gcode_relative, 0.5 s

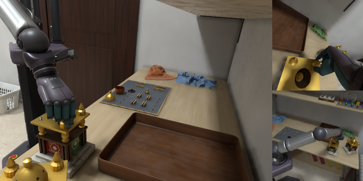R 760 -6 170, 0 0 -100, 97 26 0, 10, tips 11 29 125, 17 63 126, 7 44 70, -10 40 63, -22 41 56. Camera 1263 -113 472, -77 52 -37, 54 84 8

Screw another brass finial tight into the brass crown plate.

G91 G1 X0.0 Y-0.1 Z0.0 A0.0 B0.0 C0.0 S15.8
M100 (thumb) -8.7 -18.1 3.8
M100 (index) 1.7 17.3 3.6
